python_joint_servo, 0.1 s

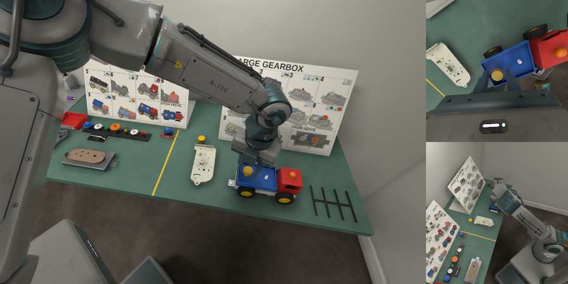R joints -39 51 -60 102 51 59 126, 573 -14 95, 0 0 -100, 22 -98 0, 37. Torso joints 500. Camera 266 -128 550, 51 42 -75, 67 -74 5
arm.servo_j([-0.688, 0.884, -1.049, 1.783, 0.891, 1.035, 2.208])
arm.gripper.move(0.037)
torso.move(0.500)

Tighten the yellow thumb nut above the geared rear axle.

arm.servo_j([-0.644, 0.828, -0.963, 1.787, 0.813, 0.979, 1.770])
